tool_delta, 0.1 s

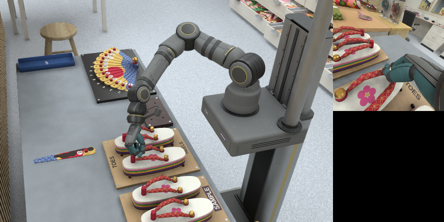R -48 921 969, 40 88 -25, -64 7 -77, 0, tips 29 54 85, 17 35 54, 4 34 53. Base. Camera 984, 3 60 80, 100 -5 0

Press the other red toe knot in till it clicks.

R497500509502502501500t499501500m501502504 B500500500
